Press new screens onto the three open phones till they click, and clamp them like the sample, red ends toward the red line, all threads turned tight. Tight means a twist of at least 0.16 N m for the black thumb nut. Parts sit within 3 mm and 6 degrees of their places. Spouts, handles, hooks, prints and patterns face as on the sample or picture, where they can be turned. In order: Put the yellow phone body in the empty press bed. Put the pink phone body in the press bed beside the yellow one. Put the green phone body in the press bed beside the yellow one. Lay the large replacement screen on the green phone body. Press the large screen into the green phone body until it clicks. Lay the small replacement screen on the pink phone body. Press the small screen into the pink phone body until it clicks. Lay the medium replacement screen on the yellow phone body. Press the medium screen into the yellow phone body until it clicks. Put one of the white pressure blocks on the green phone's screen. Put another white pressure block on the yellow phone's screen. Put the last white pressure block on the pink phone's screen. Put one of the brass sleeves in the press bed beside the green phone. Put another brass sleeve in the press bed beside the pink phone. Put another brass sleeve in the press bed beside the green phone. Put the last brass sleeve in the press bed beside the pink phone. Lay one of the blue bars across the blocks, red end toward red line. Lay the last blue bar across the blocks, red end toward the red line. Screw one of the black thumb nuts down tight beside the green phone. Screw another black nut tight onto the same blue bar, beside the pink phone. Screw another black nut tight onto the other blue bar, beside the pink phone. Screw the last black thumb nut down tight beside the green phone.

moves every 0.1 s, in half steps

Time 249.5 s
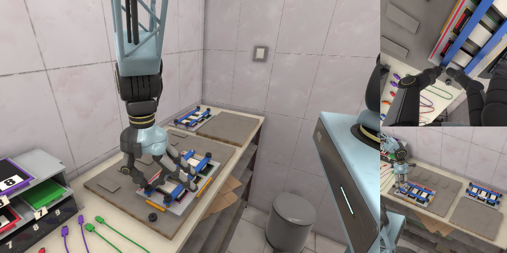C526 R473593354500600500600500497010t500482675i530621660m500516678r470622659e510435289

R500500500500492500500t500496501m500499500r500503497
R499500502500460500500m500499500r500505496
R498500503500426500500r500505496e505482535
R498500503500406500500t500501500
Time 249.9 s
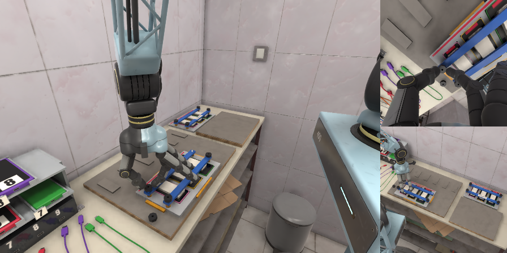C526 R473593355500600500597500523012t500480676i530622660m500515678r470624658e511433293

R499498502500400500500
R499498502500398500500t500502500
R498500503498398499500t500502500
R498500503498396499500
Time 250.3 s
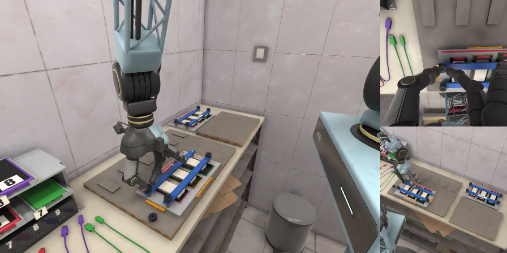C526 R473593355500600500550499587011t500481676i530622660m500515678r470624658e513428304

R499498502498392499500e511480554
R497498501499390502500
R498500499499388502500
R497500501500386500500
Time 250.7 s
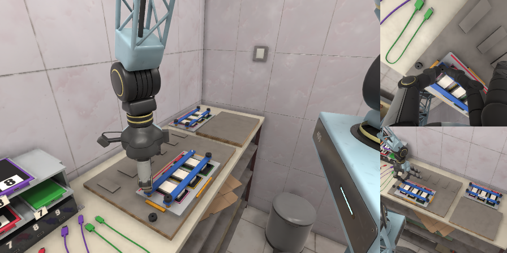C526 R472593355500600500483500598010t500482676i530622660m500515678r470624658e515424316

R497498501498384499500
R497498498498384499500
R497498498497386501500
R498500496499386502500e510492548
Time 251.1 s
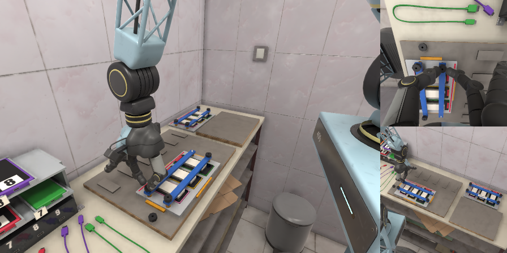C526 R471592355500600500410500545010t500482676i530622660m500515678r470624658e518421328

R499500497499384502500
R499500497500384500500
R501498498498384499500
R502500497498384499500
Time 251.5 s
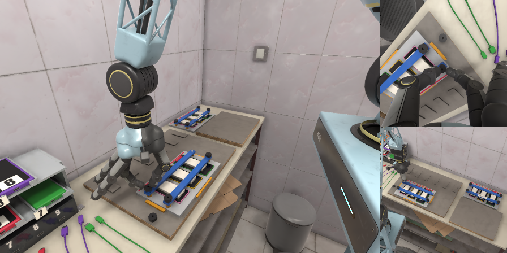C526 R471592354500600500407500463010t500482676i530622660m500515678r470624658e520420337

R502500497498386499500
R502500497499386502500
R501500498499386502500
R504500501498384499500
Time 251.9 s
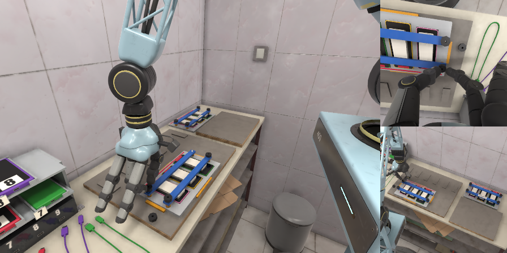C526 R472592353500600500464500407010t500482676i530622660m500515678r470624658e523420348

R504502501498384499500
R503502499498384499500e511506547
R503500499499386502500
R503500499499386502500
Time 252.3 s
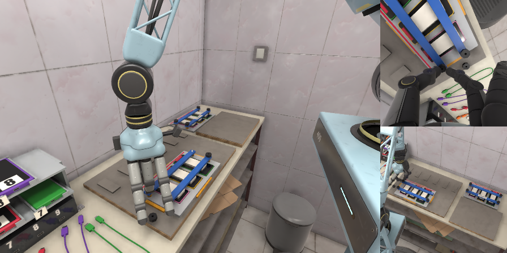C526 R472593353500600500545500411010t500482676i530622660m500515678r470623658e525421358

R505502503500386500500
R505502503498384499500t500502500i500503497m500498500
R502502501498386499500t500505500m500495500
R501500503497394501500m500495500
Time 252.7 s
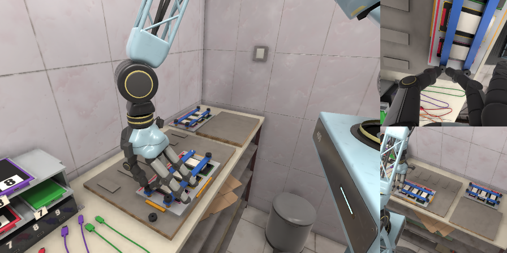C526 R473593354500600501596500473006t500484676i530621660m500513678r470623658e529424370

R500502500499432502500t500505500m500495500
R501502498500480500500t500505500m500495500
R502502497500538500500t500505500m500499500
R499504497500584500500t500503499i500503497m500495498r500501499
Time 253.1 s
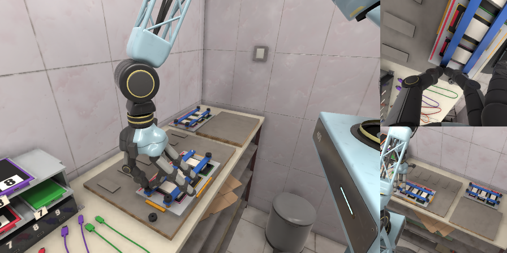C526 R473592354500600500597500476000t500488676i530621661m500510679r470623658e530425374

R499504497500610500500t500506497i500500499m500489495r500497502
R499504497501618498500t500509495i500496503m500484492r500493506e478486436
R499504497500620500500i500494505r500491507
R499504497500622500500t500509496i500494504m500485493r500493506
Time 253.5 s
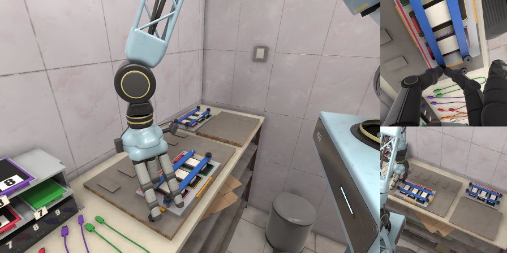C526 R472593353500600500549500413000t500487676i530613667m500510678r470615665e526422362

R498504499500622500500i500496503r500494505
R498504499499620497500i500496502r500494504
R498504499501620498500i500495503
R499504502500620500500i500496502r500496502e482498441
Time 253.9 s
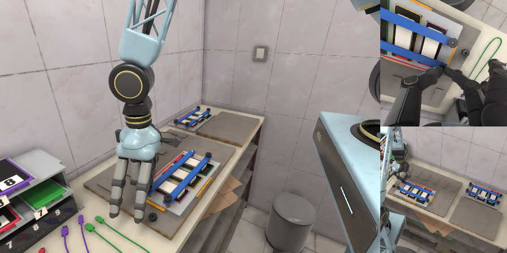C526 R472593353500600500468500405000t500487676i530607670m500510678r470608670e524420352

R499504502500620500500i500494504r500495503
R499504502500620500500i500494504r500495503
R499504502501620498500i500494503r500494503
R500504500501620498500i500499501r500496502
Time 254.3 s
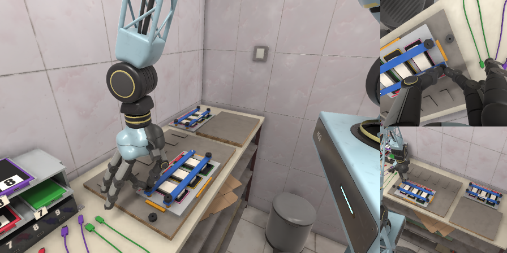C526 R471593354500600500409500459000t500487676i530601674m500510678r470602673e521420341

R502504501500620500500
R502504501502620501500i500499500r500497501
R502504501502620501500i500503498
R502504501501620498500
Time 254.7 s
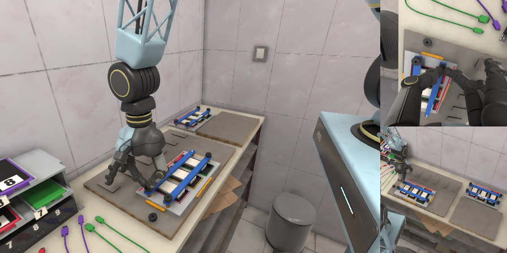C526 R472593355499600500408500540000t500487676i530603673m500510678r470598675e519421331

R502504501501620498500i500500499r500496502
R502504501501618498500i500499500e484514435
R503504499502618501500
R503504499502620501500i500495502
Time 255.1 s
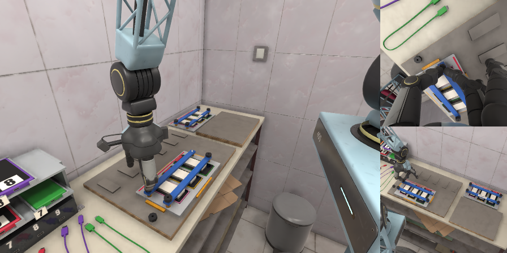C526 R472593355500600500467500595000t500487676i530603673m500510678r470595677e516423320

R503504499502618501500
R503504499501616498500
R501504498501614498500i500495502e482526431
R501504498501612498500
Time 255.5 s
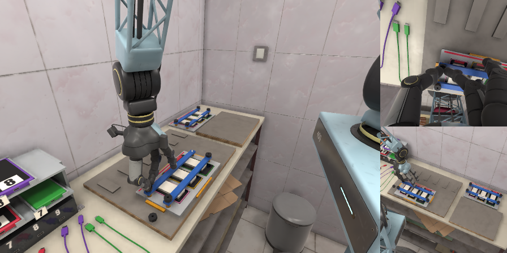C526 R473593355500600500536500593000t500487676i530597675m500510678r470595677e514426308

R501504498502608501500
R501504498502606501500e486530436
R501504498503604499500i500501500r500501499
R499504497501602498500t500505498i500510495m500492496r500510494
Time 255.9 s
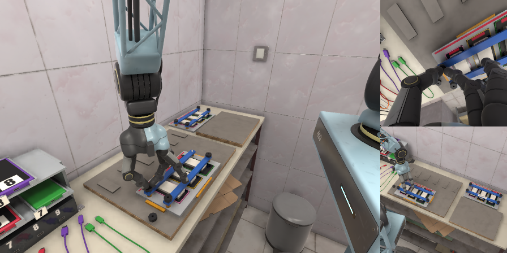C526 R473593354500600500593500536000t500487676i530595676m500510678r470595676e511432296

R498504499501598498500t500499499i500517491m500501498r500523486
R500504500500570500500t500495500i500525484m500505500r500522486
Rt500495500m500506500r500517489
Rt500494501i500514489m500506501r500511492
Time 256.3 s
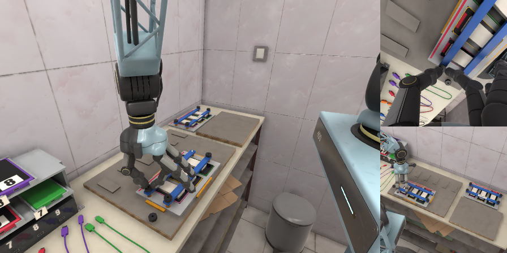C526 R473593354500600500600500499004t500486675i530617663m500513677r470616663e510436290

Rt500494502i500507494m500503501
Rt500494502r500505496
R496500502502472501500
R495500504502432501500t500493502
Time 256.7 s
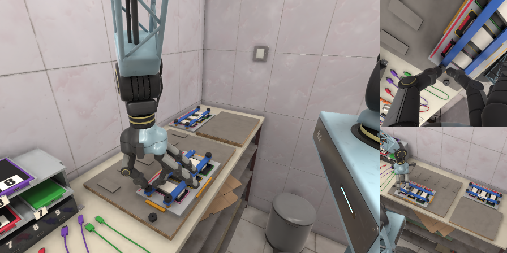C526 R474593354500600500599500513010t500483675i530624657m500516678r470625657e510435290

R494500505502408501500m500499500e509478540
R495498504500402500500t500494502
R496498502500400500500
R496498502499398502500
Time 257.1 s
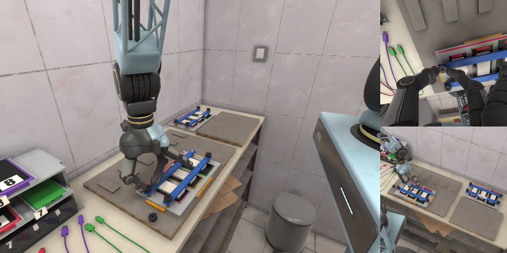C526 R473593355500600501574500568014t500478677i530624657m500516678r470625657e512430300

R498498503499396502500t500502500
R496498502500394500500t500504499
R496498502500392500500
R496498499500392500500e510484553
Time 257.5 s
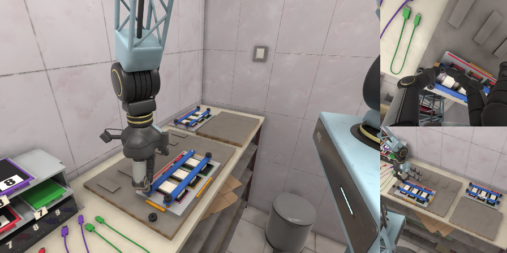C526 R472593355500600501497499600012t500481676i530624657m500515678r470625657e514425312

R497498501497392501500
R497498498497392501500
R497500501497392501500t500501500
R497498498500392500500
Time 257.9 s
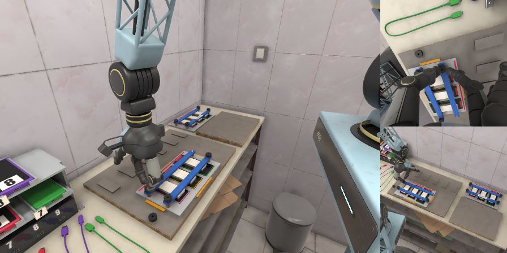C526 R471593355500600499427500569011t500482676i530624657m500515678r470625657e517422324

R497498498500392500500
R499500497500392500500e511494544
R501500498497392501500
R502500497497392501500
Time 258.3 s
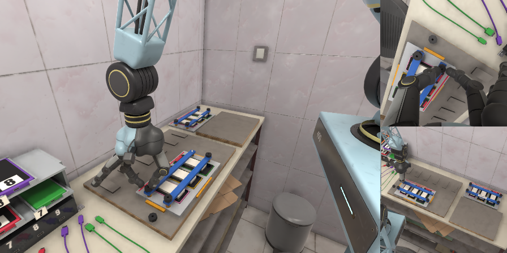C526 R471593354500600499400500497010t500482676i530624657m500515678r470625657e519421334

R499498497498392499500
R499500497500392500500
R501500496500392500500e509498540
R504500498497392501500
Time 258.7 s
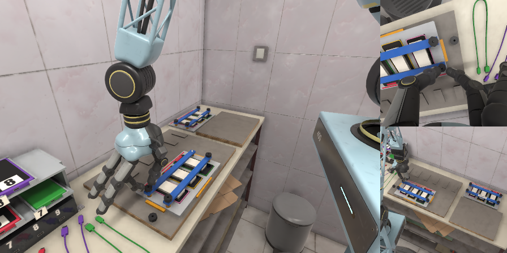C526 R471592354501600500431500428010t500482676i530624657m500515678r470625657e521420343

R504500498497392501500
R504502501500392500500e510504541
R503502499500392500500
R501500498498392499500
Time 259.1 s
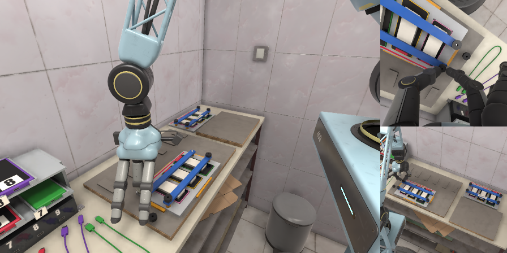C526 R472593353501600500502500400010t500482676i530624657m500515678r470625657e523421352

R503500502497392501500
R504500501499392502500e512506545
R504502501500392500500t500503500m500497500
R503502502500392500500t500505500m500494500
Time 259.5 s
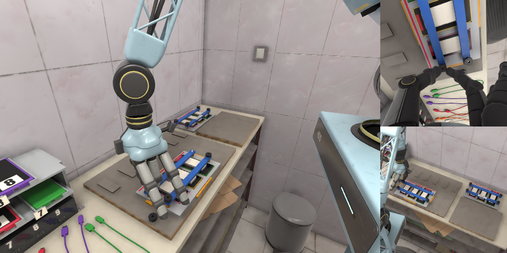C526 R472593354501600501572500431008t500483676i530624657m500514678r470625657e526422362

R502502504498408499500t500505500
R502500501498450499500t500505500m500494500
R498500499500504500500t500506500m500495500
R498502499500558500500t500501499m500497498
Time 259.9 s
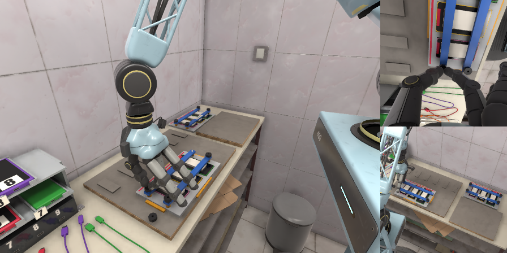C526 R473593354501600501587500450000t500488676i530624657m500511679r470625657e528423368

R498502496500594500500t500504498i500497503m500492496r500498502
R497502498502610501500t500506496i500493506m500487493r500494505e483490440
R497502498502614501500t500508496m500485493r500492506
R496502499502612501500i500492506r500492506
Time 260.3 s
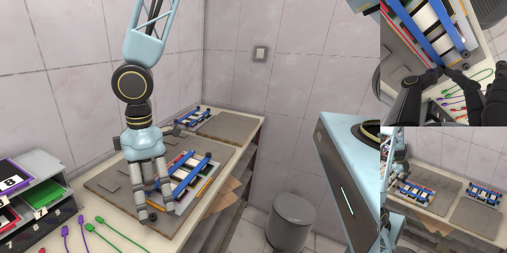C526 R472593353501600500528500404000t500488675i530618662m500510678r470618662e525421358

R494500501500610500500i500492506r500492506
R494500501500610500500i500492506r500492505
R494502501500610500500i500492505r500492505
R494502501502610501500i500492505r500492505e484498445
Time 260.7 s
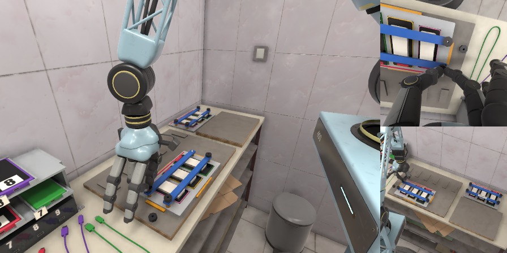C526 R472593354501600499452500412000t500487675i530609669m500509678r470609668e523420350

R496500502503610499500i500492505r500492505
R496502502503610499500i500492505r500492505
R498502503502610501500i500492505r500492504
R498500503502608501500i500494503r500492504
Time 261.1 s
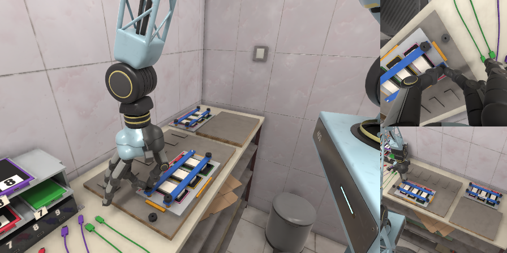C526 R471593354501600499407500463000t500487676i530601674m500509678r470601673e520420339

R499502504502608501500
R499502504500608500500
R501502503502610501500i500498500r500497501e488506448
R501502503502610501500
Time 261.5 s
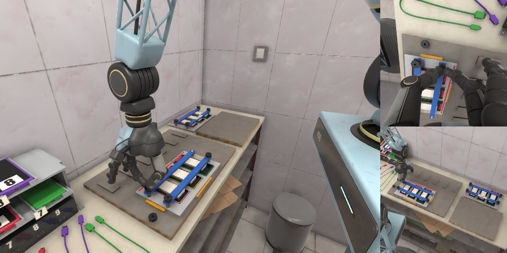C526 R471593355500600499413500549000t500487676i530596676m500509678r470595676e518421330

R502502501503608499500i500497501
R502502501500608500500
R502502501502608501500
R502502501502608501500e487516435
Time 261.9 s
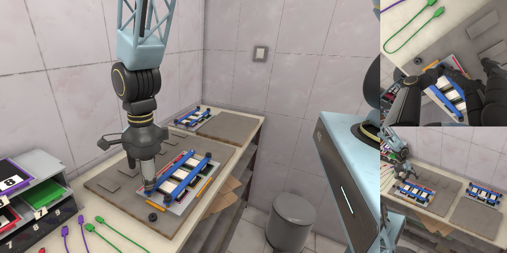C526 R472593355499600499472500596000t500487676i530594676m500509678r470594676e516423320

R500502500501608498500
R501502498501610498500
R501502498503608499500
R501502498503606499500
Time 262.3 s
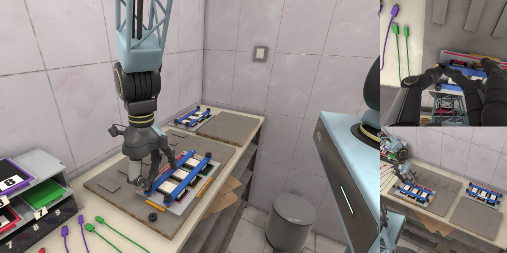C526 R473593355500600500547500588000t500487675i530594676m500509678r470594676e513427307

R499502497502604501500
R498502499500602500500
R498502499500600500500i500501500r500501500
R498502499501598498500t500505497i500508496m500490495r500509496e488534440
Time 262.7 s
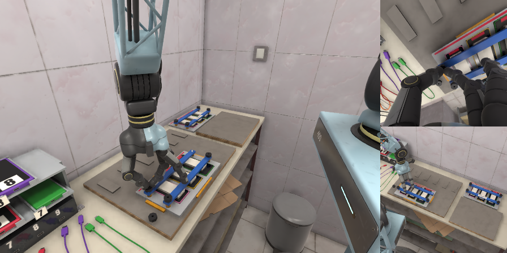C526 R473593355500600500594500534000t500488675i530595676m500510678r470595676e511432296

R498502499502594501500t500499499i500520489m500499498r500517491
R498502499502568501500t500495501i500520488m500505500r500522487
R500500500500532500500t500493501i500516490m500505500r500517489
Ri500515489m500505500r500515489
